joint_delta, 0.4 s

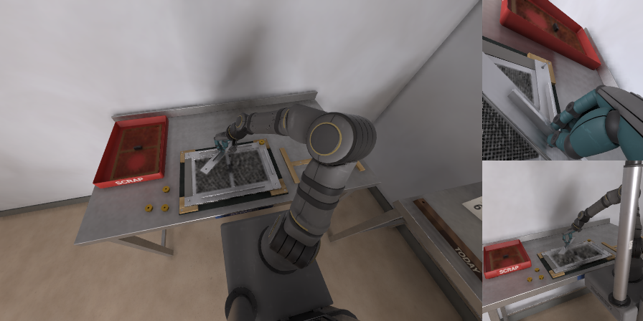R joints 44 26 58 115 12 22 -53, 479 134 72, 0 4 -100, 67 74 3, 0, tips 13 35 104, 20 45 105, 5 45 105. Torso joints 522. Base. Head -12 54. Camera 11 144 629, 57 -12 -81, -20 -98 0

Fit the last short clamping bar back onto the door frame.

R440567558474430546457500t507540471i495477487m498480486 T501 B500500500 E500500
